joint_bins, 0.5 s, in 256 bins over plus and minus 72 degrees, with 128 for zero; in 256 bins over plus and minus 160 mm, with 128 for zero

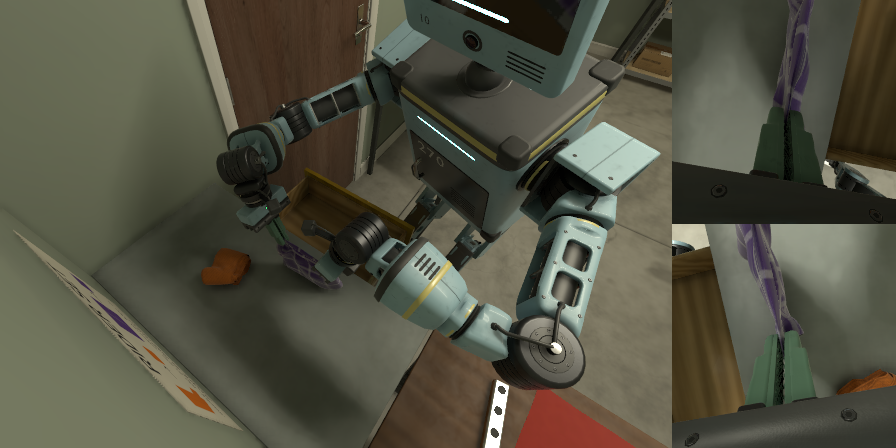R joints 87 25 -51 86 -97 100 -56, 531 -95 956, -13 39 -91, 94 33 0, 4. L joints 105 30 -83 108 -99 71 7, 485 25 957, 14 -38 -91, -94 -34 0, 3. Torso joints 431. Base. Camera 676 335 1617, -34 -48 -81, -83 56 2

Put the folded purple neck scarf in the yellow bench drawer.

127 153 126 168 146 124 149 0 133 120 129 152 123 136 161 0 127 128 128 128
